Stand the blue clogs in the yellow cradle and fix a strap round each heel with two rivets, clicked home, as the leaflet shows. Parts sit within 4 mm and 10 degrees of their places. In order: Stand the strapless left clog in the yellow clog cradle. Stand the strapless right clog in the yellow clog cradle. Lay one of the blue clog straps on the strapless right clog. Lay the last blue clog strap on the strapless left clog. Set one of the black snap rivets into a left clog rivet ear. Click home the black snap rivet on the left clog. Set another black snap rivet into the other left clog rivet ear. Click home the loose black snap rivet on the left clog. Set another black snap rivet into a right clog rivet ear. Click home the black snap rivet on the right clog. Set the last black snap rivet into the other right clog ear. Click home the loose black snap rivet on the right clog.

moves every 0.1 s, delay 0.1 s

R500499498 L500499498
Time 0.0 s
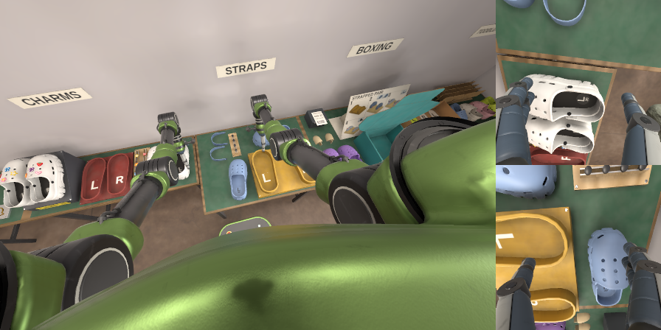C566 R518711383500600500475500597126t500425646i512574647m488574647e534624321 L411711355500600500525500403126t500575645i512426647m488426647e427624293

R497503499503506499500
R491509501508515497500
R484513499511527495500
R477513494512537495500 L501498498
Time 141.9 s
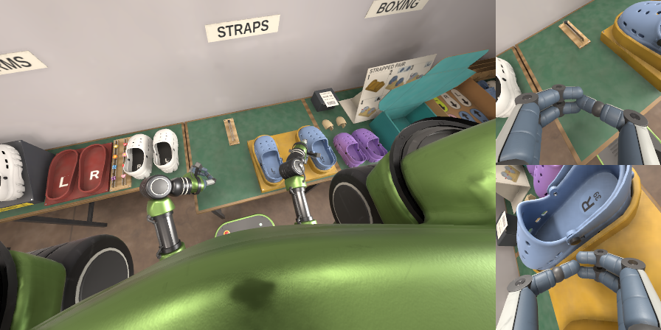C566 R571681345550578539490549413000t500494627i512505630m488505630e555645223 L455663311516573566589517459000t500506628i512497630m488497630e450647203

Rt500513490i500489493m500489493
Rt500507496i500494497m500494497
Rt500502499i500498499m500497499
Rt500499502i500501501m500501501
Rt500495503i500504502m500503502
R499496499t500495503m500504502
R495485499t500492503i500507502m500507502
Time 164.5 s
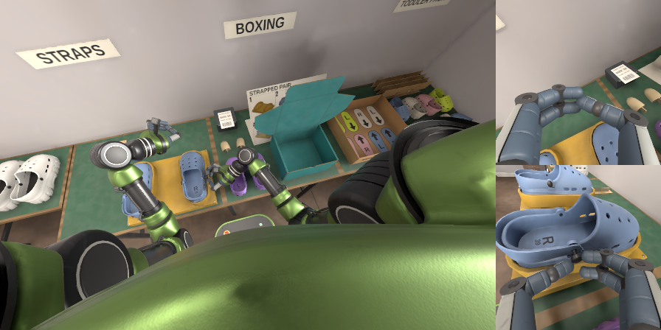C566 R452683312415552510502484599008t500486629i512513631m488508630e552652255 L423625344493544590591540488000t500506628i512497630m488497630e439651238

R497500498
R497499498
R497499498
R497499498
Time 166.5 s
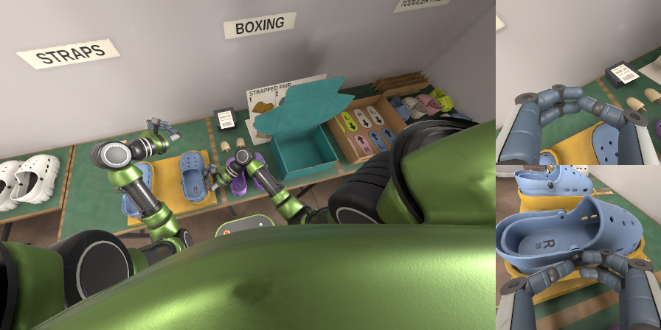C566 R449683312415552510502484599007t500486629i512513631m488508630e551652256 L423625344493544590591540488000t500506628i512497630m488497630e439651238

Rt500498500i500502500m500502500
Rt500496500i500503500m500504500
Rt500495500i500504500m500504500
Ri500502500m500503500
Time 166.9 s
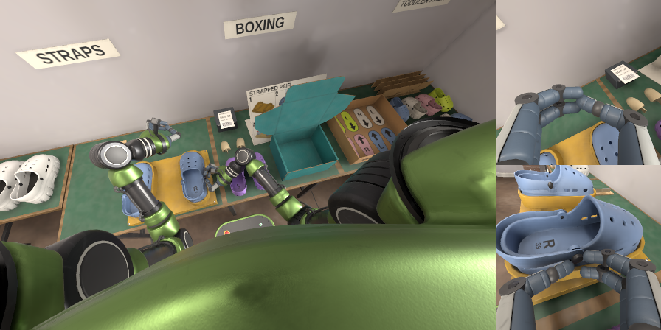C566 R449683312415552510502484599010t500485628i512515631m488510630e551652256 L423625344493544590591540488000t500506628i512497630m488497630e439651238

hold
Rt500497501
R501499499t500497502
R503499500t500497502
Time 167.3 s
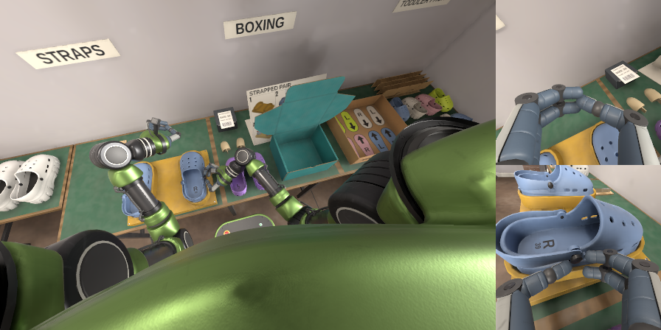C566 R449683312415552510502484599015t500483628i512517631m488512630e551652256 L423625344493544590591540488000t500506628i512497630m488497630e439651238

R507499500501501497500t500497502
R509499500503503492500t500498502i500499500m500500501
R511498500504506487500t500504501i500495500m500496501
R510497500505507484500t500505500
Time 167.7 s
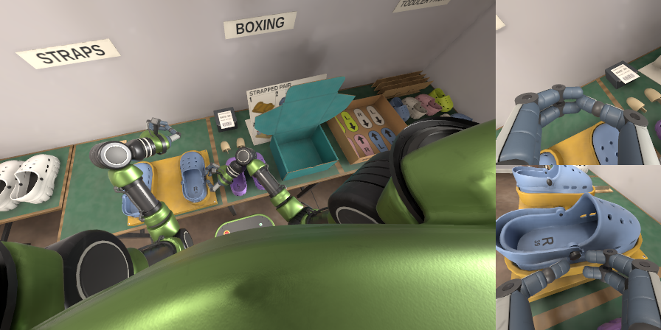C566 R451683312417555512502482598018t500480630i512517631m488512630e552652255 L423625344493544590591540488000t500506628i512497630m488497630e439651238

R508497499505507484500t500506499i500495500m500495500
R505497499505507486500t500506499i500494499m500495499
R501498498503505490500t500506500i500495500m500495500
R499498498t500505500i500495500
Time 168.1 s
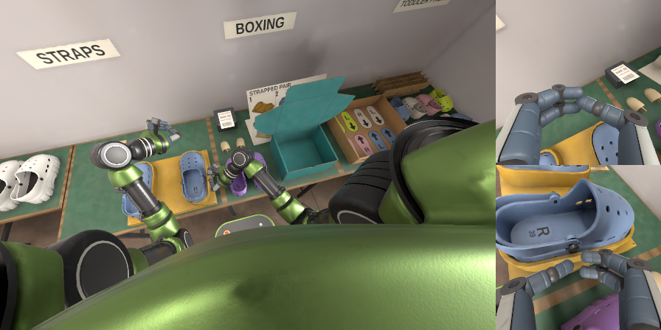C566 R454682312430568522507476597006t500486630i512511631m488507631e553651255 L423625344493544590591540488000t500506628i512497630m488497630e439651238

R497499499t500505500i500495500m500498500
R496499498i500498500
R494501498t500505497i500496498m500496498
R493504497t500511492i500491495m500491495
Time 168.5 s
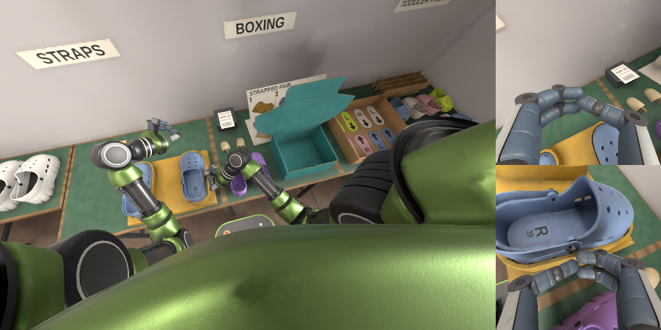C566 R454682312434571524508474596000t500492630i512506631m488504631e552652255 L423625344493544590591540488000t500506628i512497630m488497630e439651238

R492506497t500516486i500487491m500487491
R490507496t500513489i500488493
R489507496t500508495i500493498m500493496
R488507496t500502499i500497501m500497498
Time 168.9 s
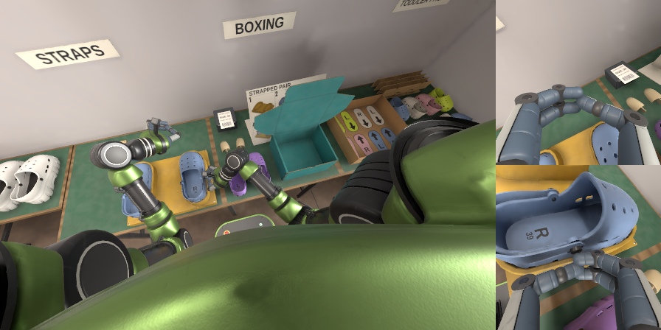C566 R451684311434571524508474596000t500499624i512502626m488500628e551652256 L423625344493544590591540488000t500506628i512497630m488497630e438651238

R489506496t500498502i500500504m500500501
Rt500495504i500503506m500503502
R494503498t500495503
R498503500
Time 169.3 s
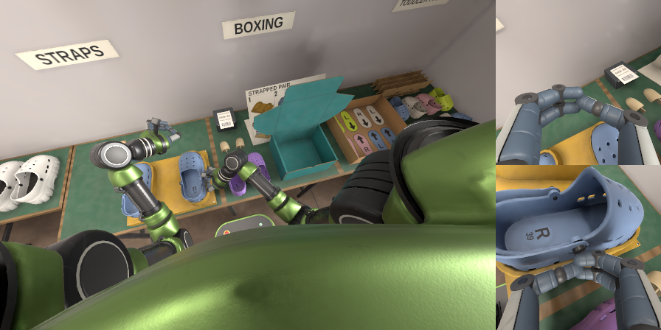C566 R449685311433570524508475596000t500497625i512503625m488502629e550652256 L423625344493544590591540488000t500506628i512497630m488497630e438651238

R503502501i500503505
R507500502i500503505
R509498502i500503504
R510494502
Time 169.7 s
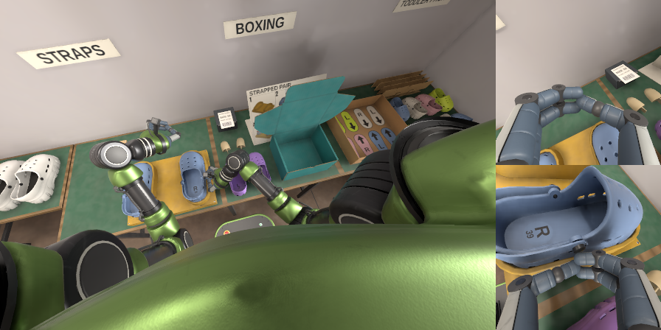C566 R452685312433571524508475596000t500493627i512504628m488503630e552652256 L423625344493544590591540488000t500506628i512497630m488497630e439651238

R510492501t500507495i500495497m500494496
R507491501t500514489i500489493m500489492
R504493500t500515488i500487492m500487491
Rt500509494i500492496m500492495
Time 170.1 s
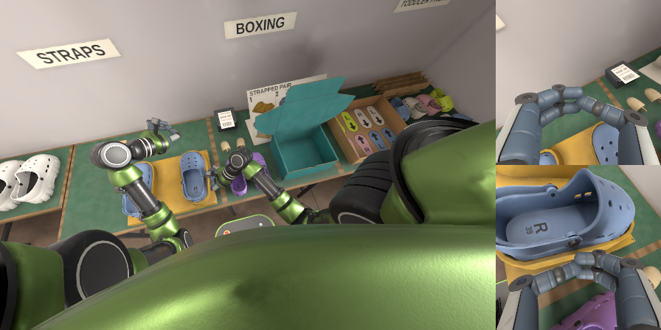C566 R455683312434571524508474596000t500496625i512503628m488501629e553652255 L423625344493544590591540488000t500506628i512497630m488497630e439651238

Rt500504498i500496498m500496498
Rt500500501i500500501m500499500
Rt500496503i500503502m500502502
Rt500495503i500504502m500503502
Rm500503501
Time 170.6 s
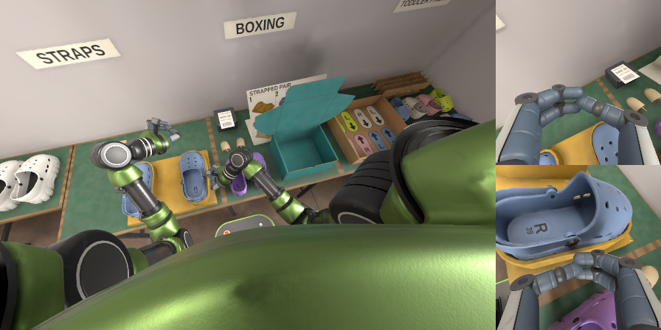C566 R455682312434571524508474596000t500496626i512503629m488502629e553652255 L423625344493544590591540488000t500506628i512497630m488497630e439651238

hold
Rt500499500i500499500m500501500
Rt500507495i500494496m500494496
Rt500514489i500488492m500488492
Rt500515488i500488492m500487491
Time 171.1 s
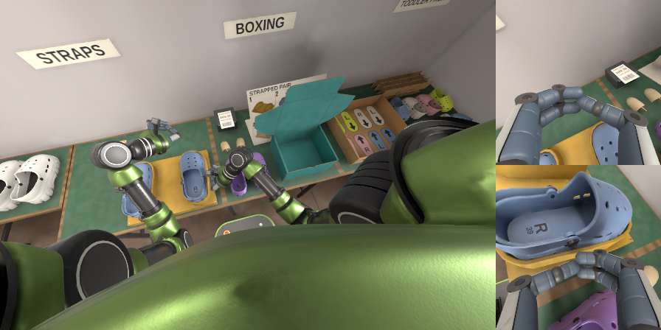C566 R455682312434571524508474596000t500494627i512504630m488504630e553652255 L423625344493544590591540488000t500506628i512497630m488497630e439651238

Rt500509493i500492495m500491494
Rt500504498i500496498m500496498
Rt500501500i500499500m500499500
Rt500497503i500502502m500502502
R501497500t500495503i500504502m500504502 Lm500500499
R505487500t500495502 Lt500505501i500494500m500494500
R508474501 Lt500515502i500483501m500483501
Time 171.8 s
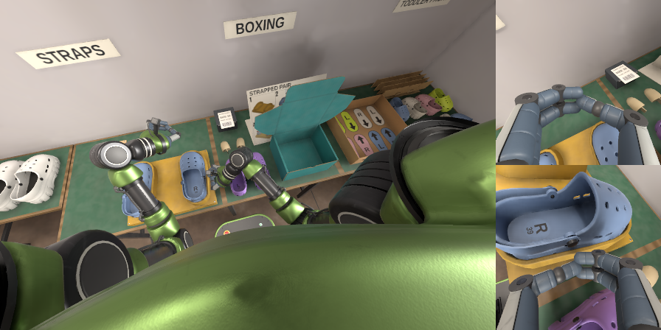C566 R456682312434571524508474596000t500495626i512504630m488503630e553652255 L423625344493544590591540488000t500506628i512497630m488497630e439651238

R510460498t500498501 Lt500520501i500478500m500478500
R508450494t500503499i500498499m500498499 Lt500518500i500481500m500481500
R507444488t500497501i500504500m500503500
R505443484t500486502i500515501m500515501
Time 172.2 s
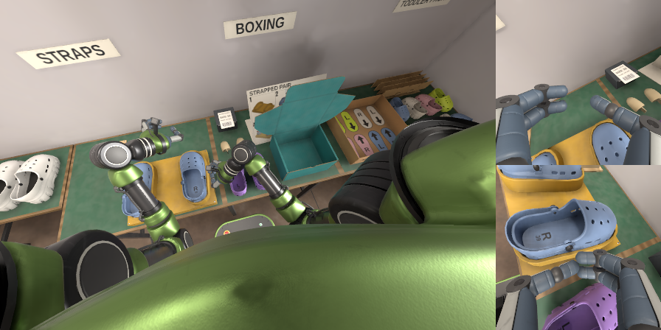C566 R459667312434571524508474596000t500493627i512505630m488504630e552652255 L423625344493544590591540488033t500526630i512476631m488476631e439651238

R505449483t500478502i500522501m500522501
R504459486t500482501i500519500m500520500 Lm500499500
R503475491i500511500
hold
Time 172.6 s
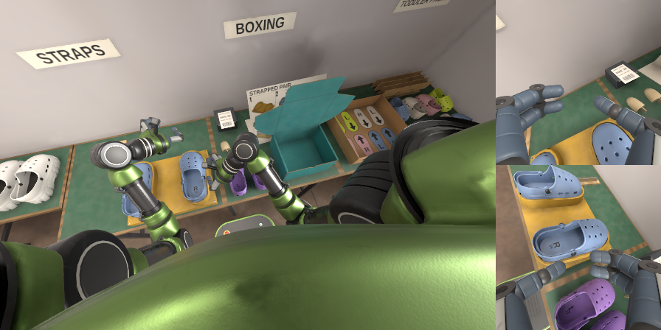C566 R460650306434571525508474596035t500473629i512525631m488525631e550652258 L423625344493544590591540488039t500529629i512473630m488473631e439651238

hold
hold
hold
hold
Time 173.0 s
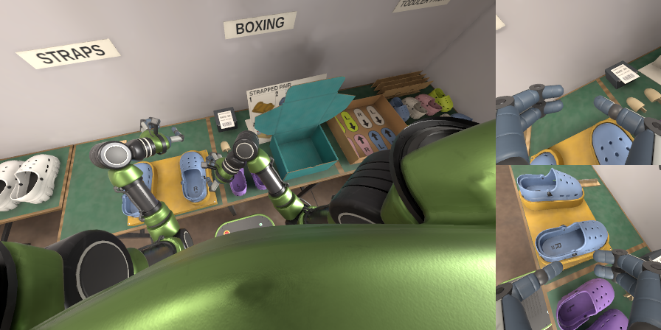C566 R460648306434571524508474596040t500471629i512528631m488528631e549652258 L423625344493544590591540488040t500529629i512473630m488473631e439651238

hold
hold
hold
R500499499
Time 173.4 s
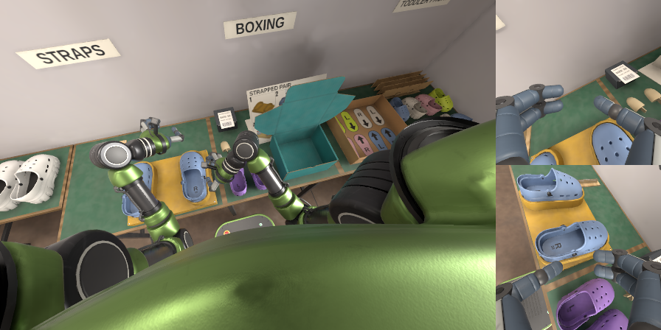C566 R460648306434571524508474596040t500471629i512528631m488528631e549652258 L423625344493544590591540488040t500529629i512473630m488473631e439651238

done
